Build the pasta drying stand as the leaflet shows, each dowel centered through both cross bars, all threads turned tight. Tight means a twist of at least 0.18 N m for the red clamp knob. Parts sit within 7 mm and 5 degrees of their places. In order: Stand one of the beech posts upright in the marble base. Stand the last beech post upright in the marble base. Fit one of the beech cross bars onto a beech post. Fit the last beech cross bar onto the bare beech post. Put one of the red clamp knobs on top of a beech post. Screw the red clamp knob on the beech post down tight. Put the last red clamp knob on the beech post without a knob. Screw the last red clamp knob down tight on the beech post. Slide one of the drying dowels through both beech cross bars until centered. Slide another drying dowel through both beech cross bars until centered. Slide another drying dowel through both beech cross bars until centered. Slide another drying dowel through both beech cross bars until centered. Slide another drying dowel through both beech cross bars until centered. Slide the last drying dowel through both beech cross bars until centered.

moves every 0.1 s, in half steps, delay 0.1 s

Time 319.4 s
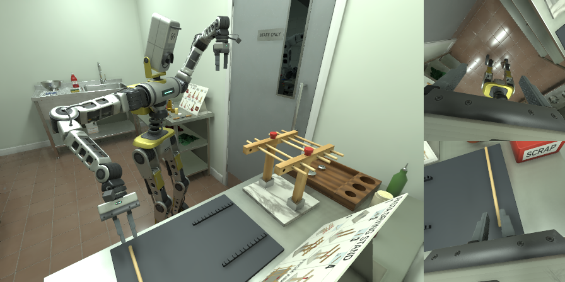C526 R440631350537576447417501444023e369559420 L517526533500600500460500408110e487492596

hold
hold
hold
R502524501
R501546503502502501500
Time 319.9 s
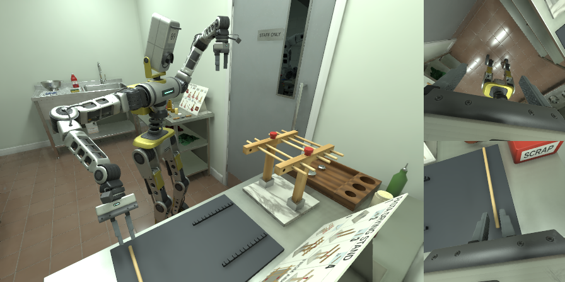C526 R439631349536576446417500444023e369558420 L517526533500600500460500408110e487492596

R501550503
R502542501
R500532500
R499526502
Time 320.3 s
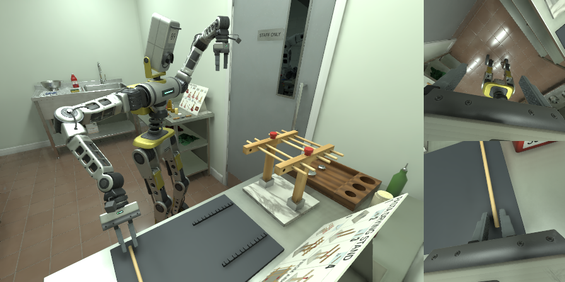C526 R440641350536577447417500445023e374558417 L517526533500600500460500408110e487492596

R499514502
hold
hold
hold
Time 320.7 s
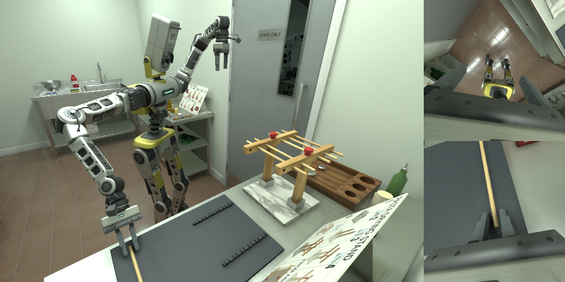C526 R440644350536576446417500445023e376559416 L517526534500600500460500408110e487492596

R500504500500500500477
hold
hold
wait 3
R500480500
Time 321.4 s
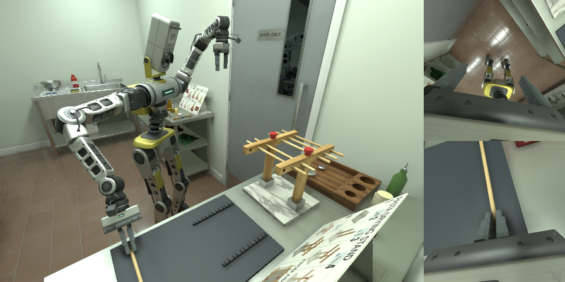C526 R440644350536576446417500445009e376559416 L517526534500600500460500408110e487492596

R501456503502500501500
R510442514502500501500
R521442530504500500500
R536450554509500501500
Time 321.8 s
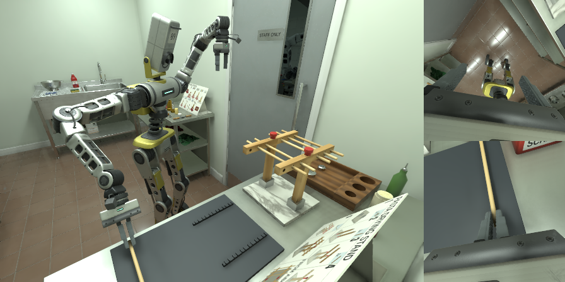C526 R441636351535577447417500445009e371558418 L517526533500600500460500408110e487492596

R548458576513500501500
R557458589514502500500
R560458596516502501500
R559460600516500501500
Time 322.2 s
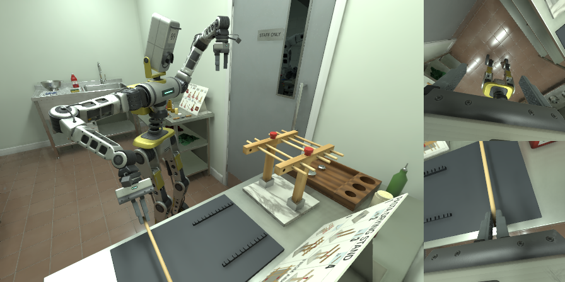C526 R451626367535582454416505446009e369558419 L517526533500600500460500408110e487492596

R555460602514500500500
R553460603512502500500
R550460604512502500500
R547460604512502500500
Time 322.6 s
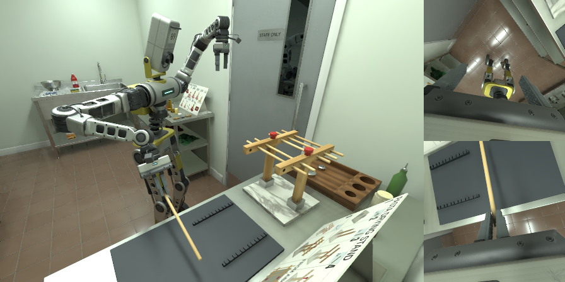C526 R463617389534586462416510447009e374557417 L517526533500600500460500408110e487492596

R546460606509500501500
R546462606509500501500
R544462605507502500500e577478481 Le500498500
R543462606504502500500
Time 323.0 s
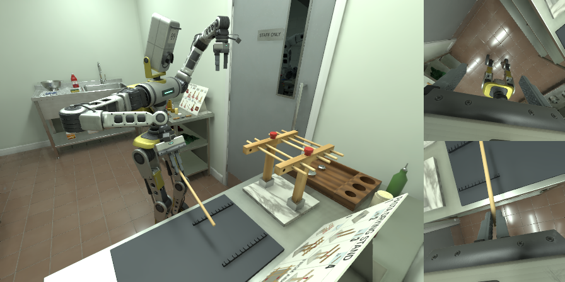C526 R473608413533589468415513449009e385556413 L517526533500600500460500408110e487492596

R543460606
R543464606
R542464605500502500500
R542464605497502501500
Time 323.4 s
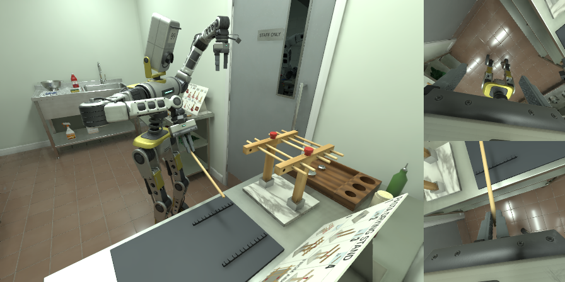C526 R483599437532590470415514450009e407549410 L517526533500600500460500408110e487491596

R543462606494500498500e631456537
R544462605489500498500e632454554
R545464600484500499500e630454575
R541466591479500499500e615442591
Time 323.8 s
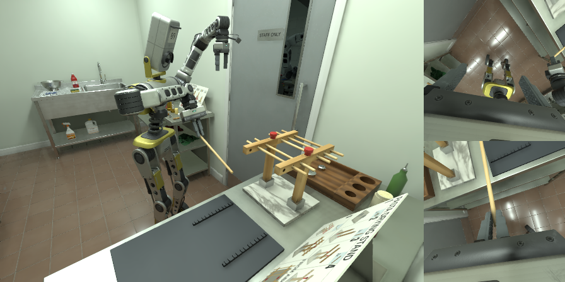C526 R492591460532588465414511450009e436540418 L517526533500600500460500408110e487491596

R537470576473498497500e590424601
R529478552473498497500e558430590
R522490529479498499500e533448571
R517506506488498500500e513468539
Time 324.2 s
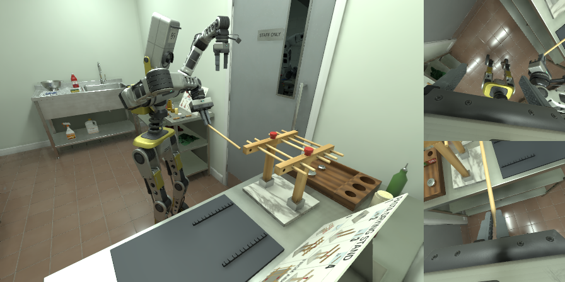C526 R499585475533580451414504449009e456526439 L517526534500600500460500408110e487491596

R514514490494500498500e504490512
R508512491498500499500e502500501
R502506497
hold
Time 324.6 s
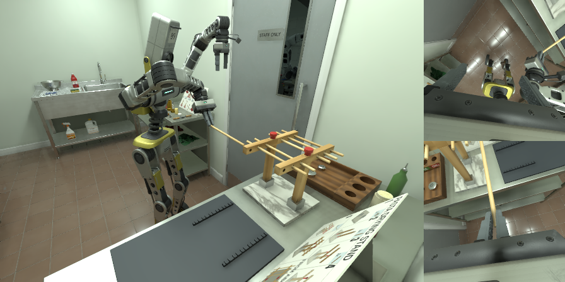C526 R503586476534576444414500449009e458522444 L517526533500600500460500408110e487491596

hold
R505500492
R510500480
R511502479
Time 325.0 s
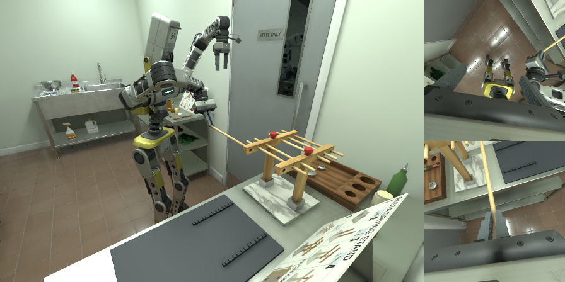C526 R504587475534576444414500448009e458522443 L517526534500600500460500408110e487491596

R511500483
R510500485
R509500487
hold
